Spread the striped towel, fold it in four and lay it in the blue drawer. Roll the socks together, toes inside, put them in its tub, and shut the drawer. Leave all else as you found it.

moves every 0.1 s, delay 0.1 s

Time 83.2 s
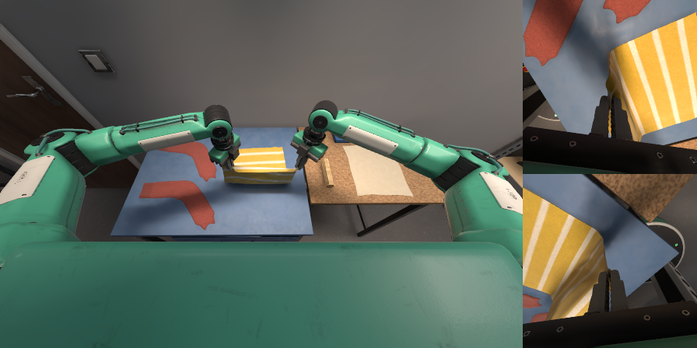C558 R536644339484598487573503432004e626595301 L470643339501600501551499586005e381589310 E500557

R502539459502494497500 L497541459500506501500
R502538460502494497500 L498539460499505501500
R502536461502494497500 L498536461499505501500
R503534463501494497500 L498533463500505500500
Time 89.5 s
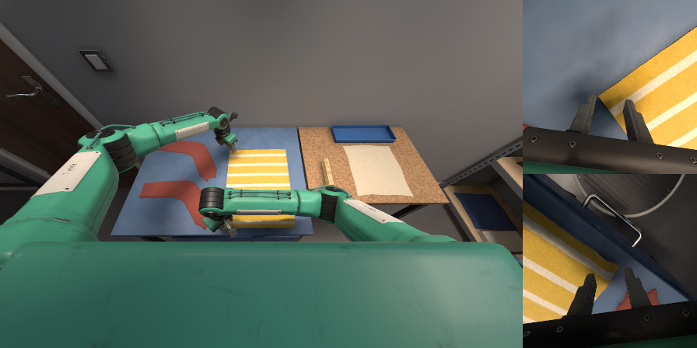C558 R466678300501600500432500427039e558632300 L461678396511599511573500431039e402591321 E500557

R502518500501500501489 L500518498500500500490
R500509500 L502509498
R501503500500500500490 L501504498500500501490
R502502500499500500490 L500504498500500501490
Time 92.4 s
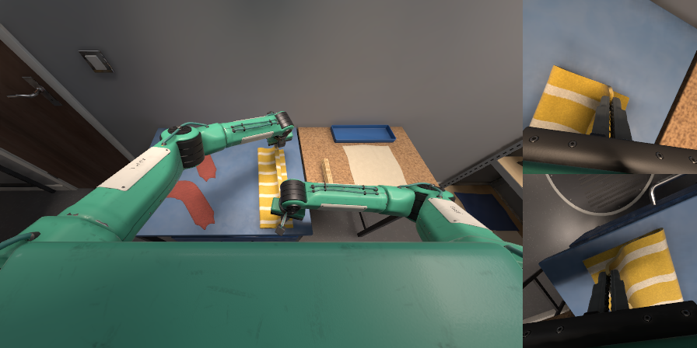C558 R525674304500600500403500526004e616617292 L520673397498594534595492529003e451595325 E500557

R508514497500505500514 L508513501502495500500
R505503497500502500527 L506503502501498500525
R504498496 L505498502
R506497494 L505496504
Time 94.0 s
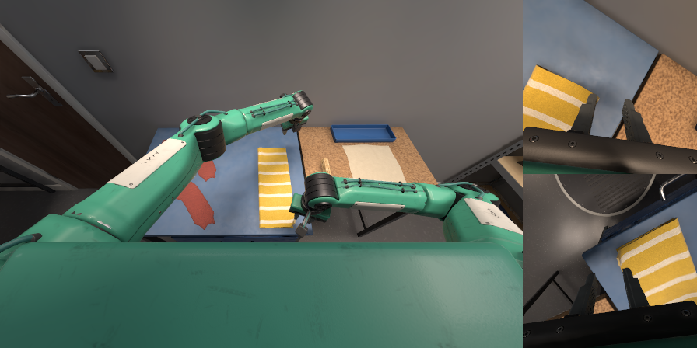C558 R536653297500600500405500532036e627607290 L532652404496593535593491535037e462584327 E500557

R498499499 L498498498
R496499499 L497498498
L496498499
hold
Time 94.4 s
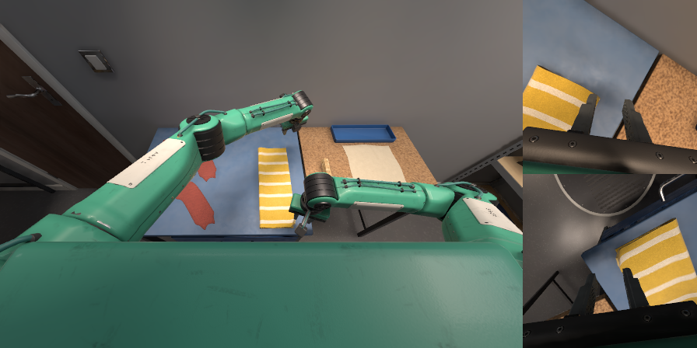C558 R536653297500600500405500532036e626607291 L531652404496593535593491535037e461584327 E500557

hold
hold
R494504500501482499503 L481497489499501501500e475498506
R488509501502464498500 L462496481499503501500e446499510
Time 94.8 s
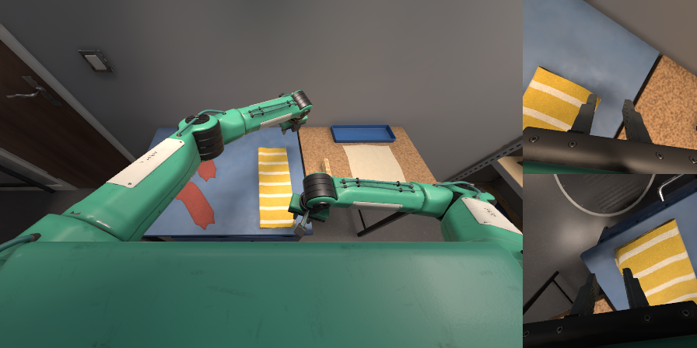C558 R536653297500600500405500532036e627607291 L531652404496593535593491535037e461584327 E500557

R483510502502457497500 L450496479498504501500e438500508
R484510502502457497500 L451496478498504502500e444500503
R487511502502457497500 L454495477498503502500e448499500
R488511501502457498504 L455495477498503502500e449499497
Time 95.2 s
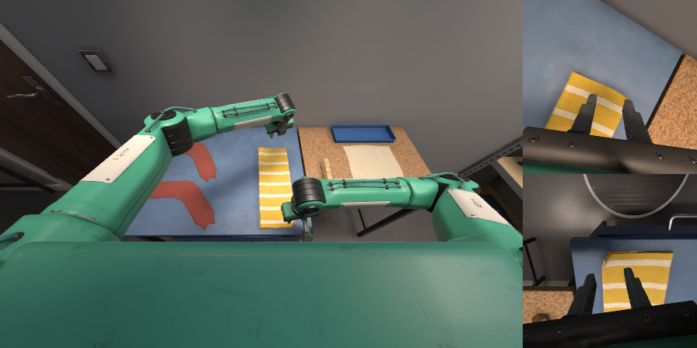C558 R530658299503600504405504468039e620605300 L512650395496594534595494530037e432583330 E500557

R486511502501457498500 L454495477497503502500e452498495
R485511502501457497500 L453496477497504502500e454497493
R485510502502457497500 L454496478498504502500e454496490
R485510501502457497503 L453496478498503502500e454494488
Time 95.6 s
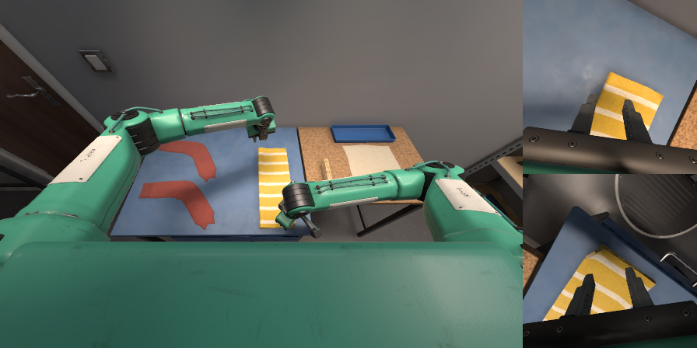C558 R524664300502600508443508418043e612602308 L493649386495595531597497525037e411582327 E500557

R486511502502457498500 L453495477498503502500
R487510502501460498500 L456495479498503502500
R492506500501475498500 L473497486498502501500
L490499494
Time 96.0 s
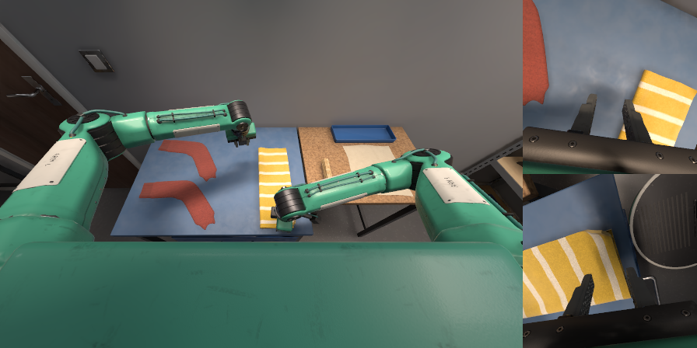C558 R519668301500599511499511401046e607598314 L475647378494595530598500521037e395580322 E500557

R500499499500498501500
R501499500500500501500
hold
hold
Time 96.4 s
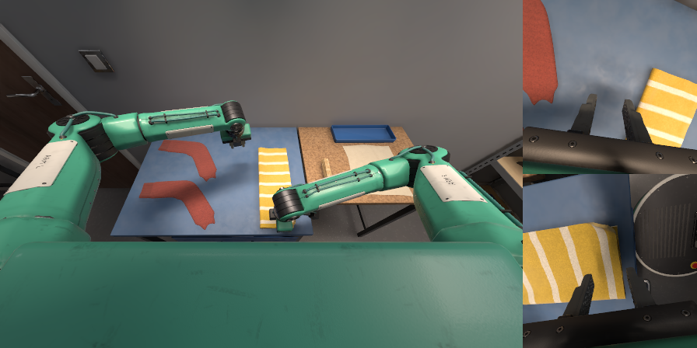C558 R518668301500599511502511401046e607598313 L474647377494596529598500521037e394580321 E500557

hold
R500499498 L501499499
R501499498 L502499499
hold
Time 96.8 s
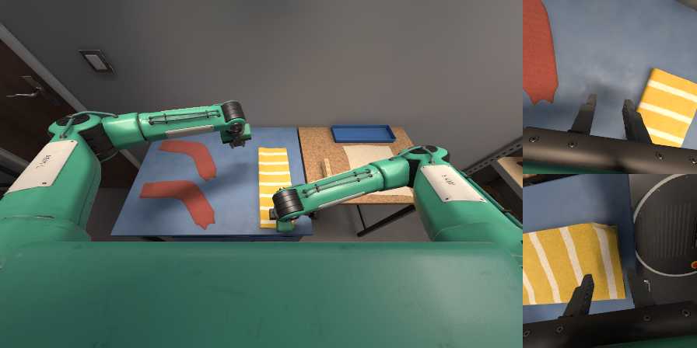C558 R518668301500599511502511401046e607598313 L474647377494596529598500521037e395580322 E500557

hold
hold
R500510500 L490499490
R500521501 L481499480
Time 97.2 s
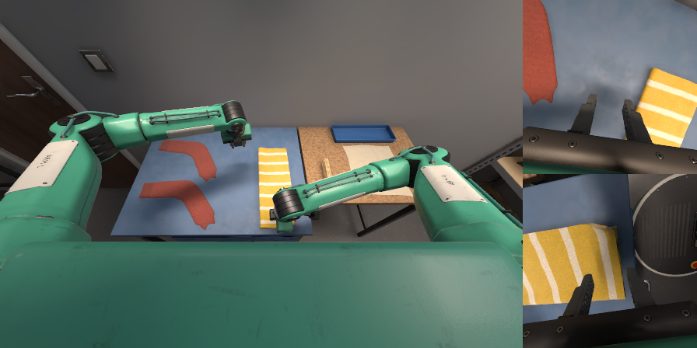C558 R518670301500599511502511401046e607598313 L473647376494596529598500521037e393580321 E500557

R500526501 L476500475
R499524502 L477500475
R500519501 L479500477e478496487
R500512500e498502500 L481499480
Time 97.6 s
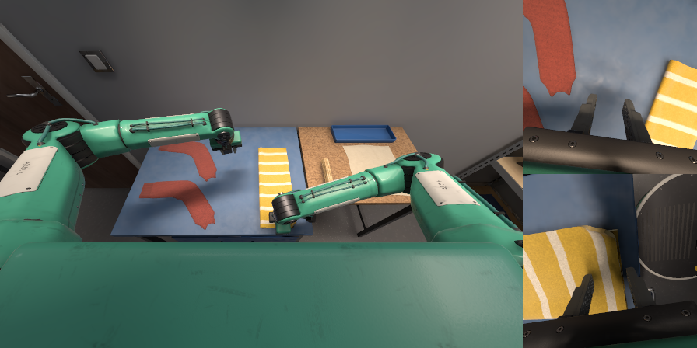C558 R518679302500599511502511401046e607602311 L464647367494595529598500521037e385580316 E500557

R501508499 L483499482
R500507499500500500489 L483500480
R500505500 L482500473500503500500
R500504502500500500490 L481499465500506500500
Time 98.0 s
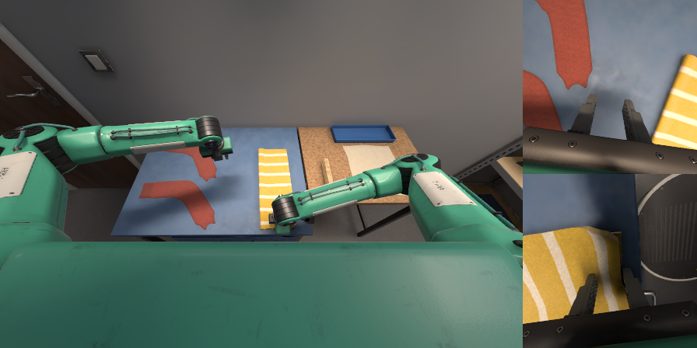C558 R518682302500599511502511401036e606603311 L455647357495595529598500519037e373578308 E500557

R500504504500500500490 L480500462500507500500
R501504503500500500490 L480500462499506500500
R501504503500500500490 L481499463499506500500e476494475
R501504502499500500491 L481499462500507500503e476491473
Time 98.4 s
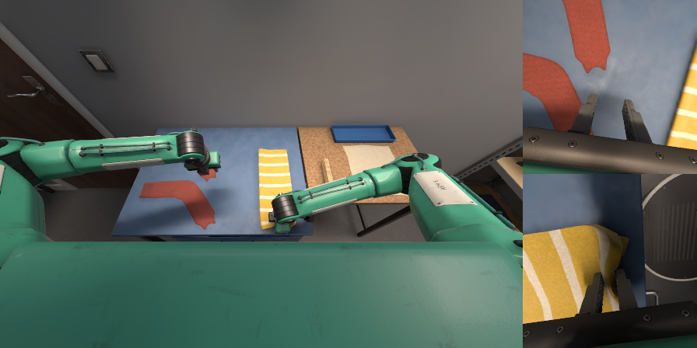C558 R518682304500599512503512401018e606603312 L447647341498596530600499509037e362577297 E500557

R501504503499500500491 L481499461500507501500
R501504502500500500494 L482500463500506501500
R501504502500500500494 L489500477499504500500
R502505501500500500495
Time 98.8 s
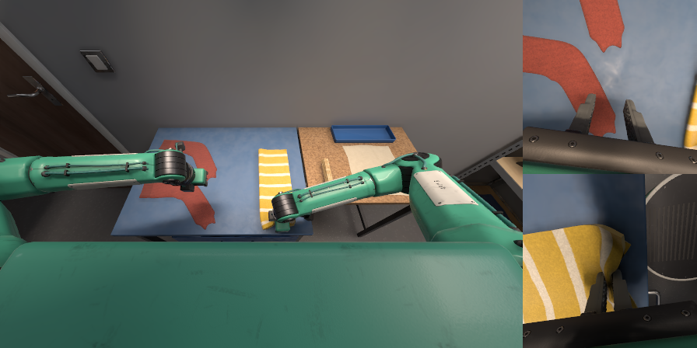C558 R518682305500599511503512401009e606603312 L440647328500595530600500501040e354575286 E500557

R502505501500500500495 L501499500500500500500
hold
hold
hold
hold
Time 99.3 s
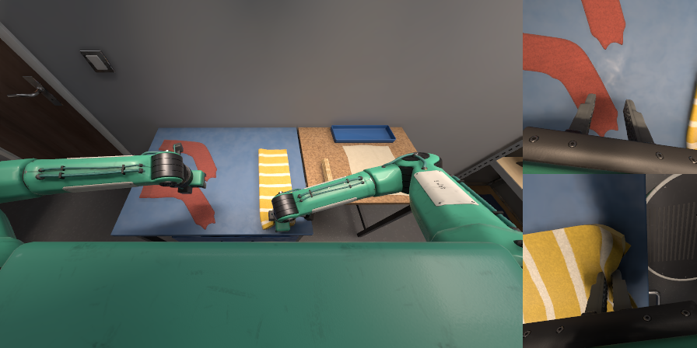C558 R518682305499599512503512401008e606602312 L440647327500595530600500501040e353575286 E500557

hold
L502500501
hold
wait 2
R501485509
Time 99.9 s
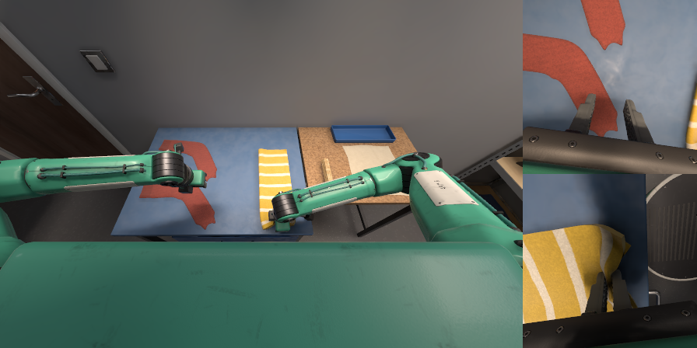C558 R518682305499599511503511401008e606602312 L440647328500595530600500501040e354575286 E500557

R501465518499501499500
R500455523
R499453524499500500500
R500458527498500500500e503470511
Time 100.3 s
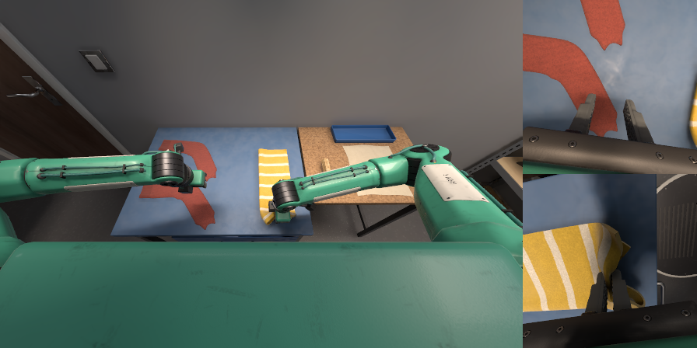C558 R518670311500599510502510401008e608595315 L440647327500595530600500501040e354575285 E500557

R500462533498500500500e501470511
R500468539497500500500
R499472543497500500500
R499477545496500499500
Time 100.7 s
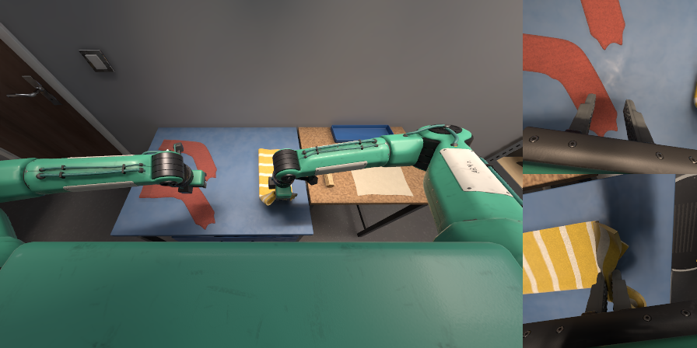C558 R518652328500600506502506400008e609581320 L440647327500595530600500501040e354574286 E500557

R499481546496500499500
R499488547497500500500
R499495549497500500500
R499505549497500500500e481498509
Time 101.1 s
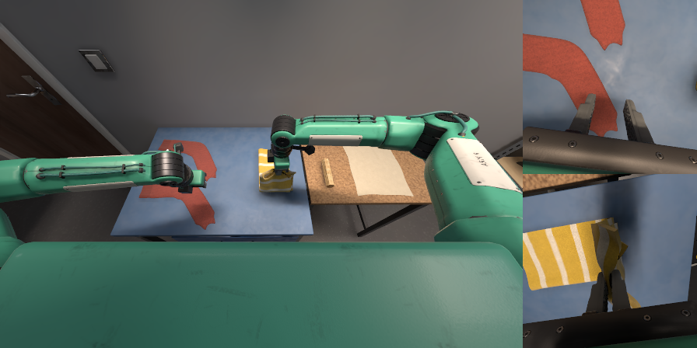C558 R517646348500600500503500400007e604577323 L440647327500595530600500501040e354574285 E500557

R499512547497500500500e478501509
R499519545497500500500
R499523543497500500500
R499525542497500500500
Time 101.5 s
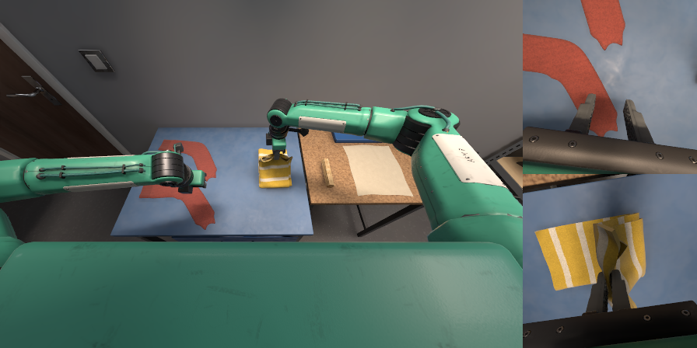C558 R517652368500600494503494400007e594579326 L440647327500595530600500501040e354575285 E500557

R499526540497500500500
R499527533497500500500
R500527526498500500500
R500528519498500500500
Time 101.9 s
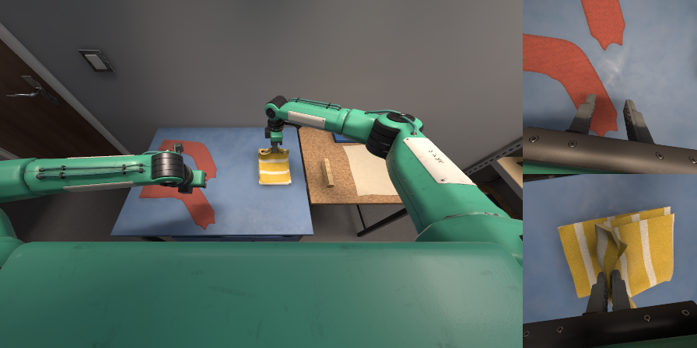C558 R516663385500599489503489401007e579586328 L440647327500595530600500501040e354575285 E500557

R500527515498500500500
R500528512498500500500
R500525510499500500514 L501499499
R500515509
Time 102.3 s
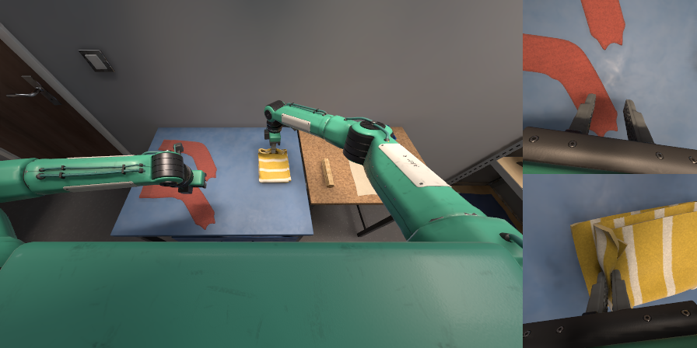C558 R516675392500599485503485401007e566592327 L440647327500595530600500501040e354575285 E500557

R501503508502500499535
R501497507
R501496509504500500500
R500489520509500501500e497491502
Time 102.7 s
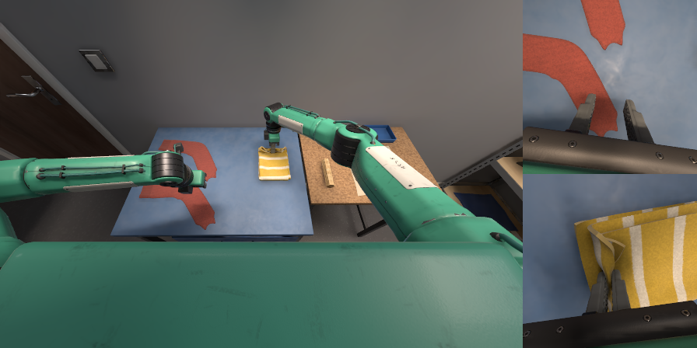C558 R516677396501599487503487401008e562592328 L440647327500595530600500501040e354575285 E500557

R500480527515500501500e506485506
R502465518515500500500
R505456498511500500500
R511462477508500501500
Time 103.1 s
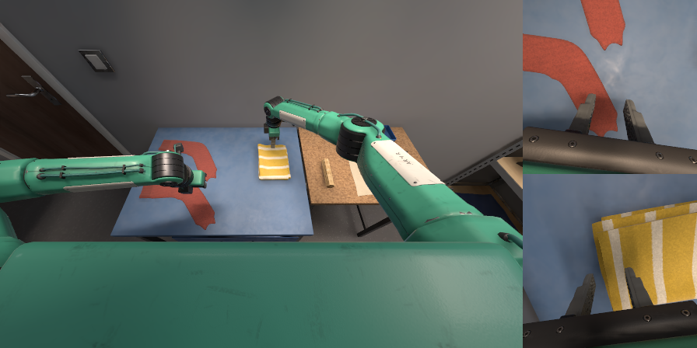C558 R516666403501600506503506400042e574583329 L441647327500595530600500501040e354575285 E500557

R517477461506501501500
R522490452505501501500e554490490
R523496450504500500500
R522498450503500500500
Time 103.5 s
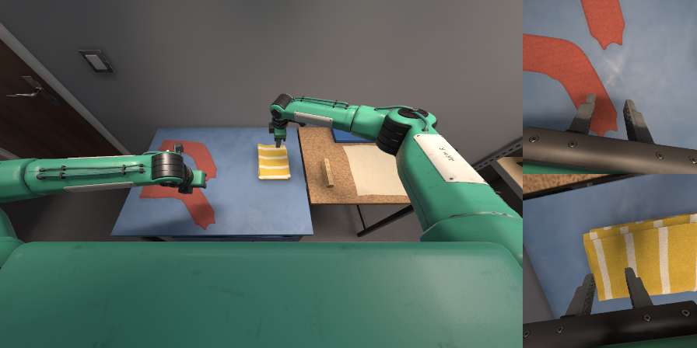C558 R523657388500599515502515401042e597578325 L440647327500595530600500501040e353575285 E500557

R522498449503500500497
R523499448503500500497
R523499450503501500500
R522499450503501500500e533498480
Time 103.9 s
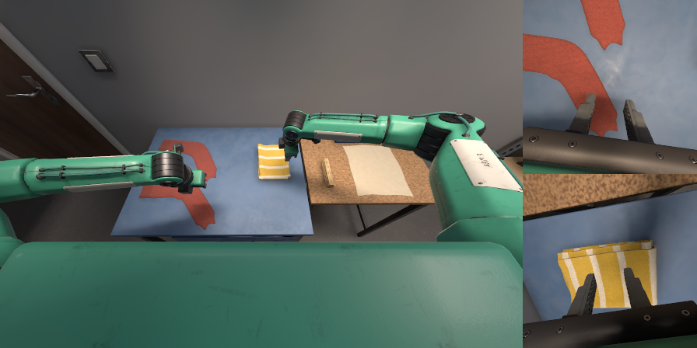C558 R532656367500598521502521402039e615577317 L440647327500595530600500501040e354575285 E500557

R522498450503500500500e531497479
R523498450503500500500e530499477
R522498450503501500500
R522499449503501500500
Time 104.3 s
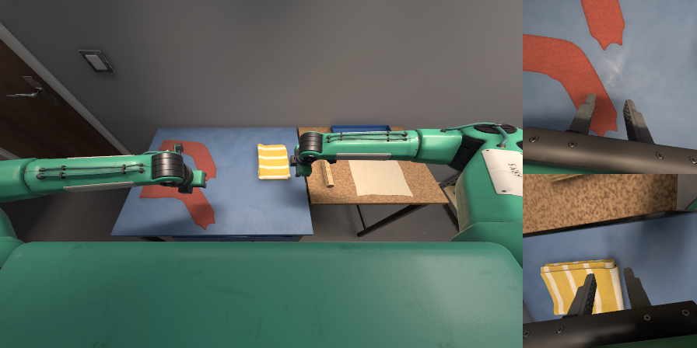C558 R540656349500597526501526403039e625577310 L440647327500595530600500501040e354575285 E500557

R521498453503500500500
R513498471
R505500489
R500500499
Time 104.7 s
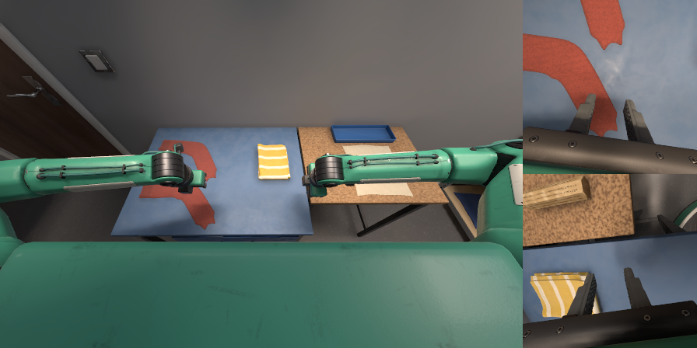C558 R547655331500595530501530405039e635578300 L440647328500595530600500501040e353575286 E500557

hold
hold
hold
R501499499
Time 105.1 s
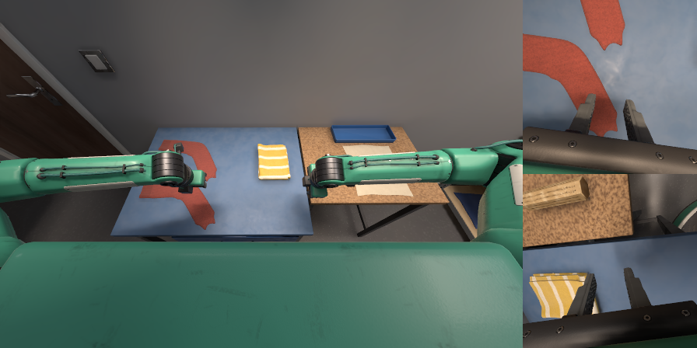C558 R548655331500596529501529404039e635578300 L440647327500595530600500501040e353575286 E500557

hold
R501500499
hold
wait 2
B499502500
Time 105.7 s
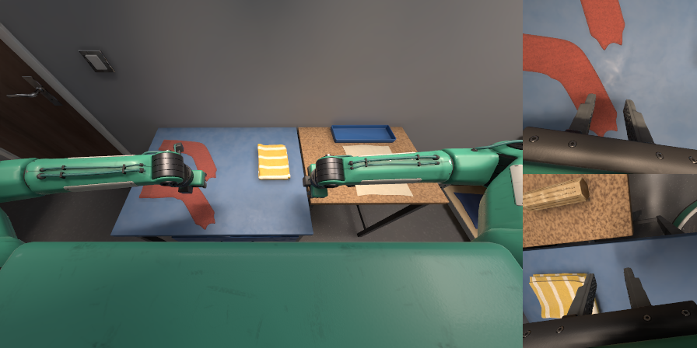C558 R548655331500596529501529404039e635578299 L440647327500595530600500501040e353575286 E500557

B496509500
B493520500
B489531500
B485540501
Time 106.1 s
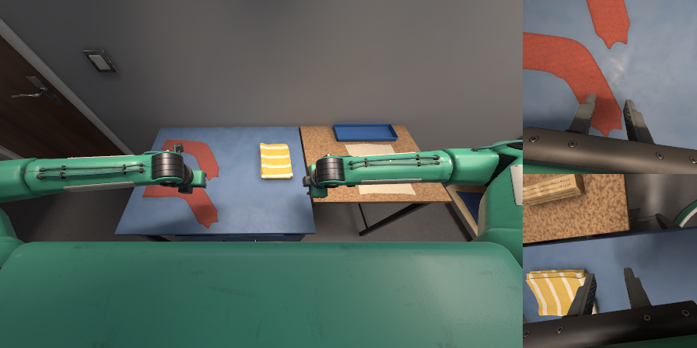C558 R547656330500596529501529404039e633578299 L439647327500595530600500501040e352575285 E500557

B481548501
B479555501
B478559501
B476562501
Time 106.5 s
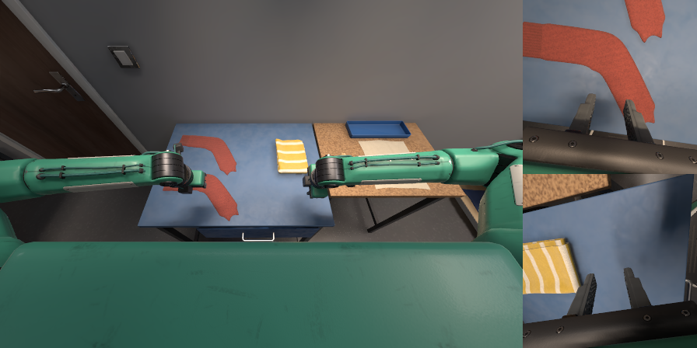C558 R548655331500596529501529404039e638578301 L440647327500595530600500501040e356575287 E500557

B476563501
B476563501
B477561501
B479555501
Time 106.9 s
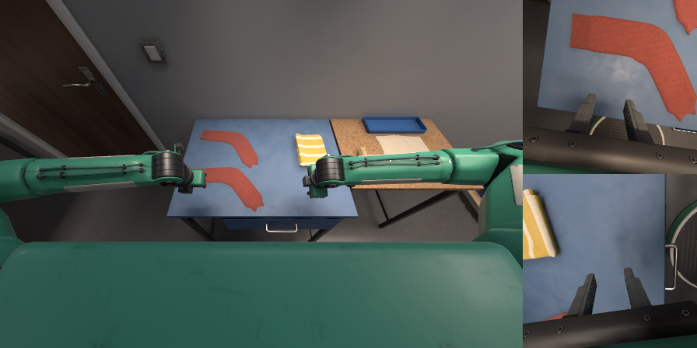C558 R548655331500596529501529404039e636578300 L440647327500595530600500501040e354575286 E500557

B481549502
B484541501
B488533501
B492522500
